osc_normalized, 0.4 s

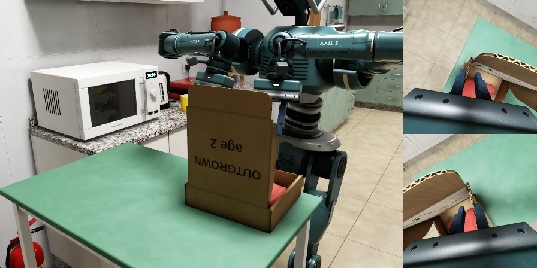R 486 -20 268, 38 -4 -92, -10 -100 1, 23. L 457 185 268, 35 15 -92, 37 -93 -1, 23. Base. Camera 1154 627 528, -68 -66 -32, -70 71 0

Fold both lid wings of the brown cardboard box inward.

[-0.002, -0.048, 0.000, 0.005, 0.011, 0.130, 0.17, -0.017, 0.044, 0.000, 0.000, -0.002, -0.146, 0.17, 0.000, 0.000, 0.000]
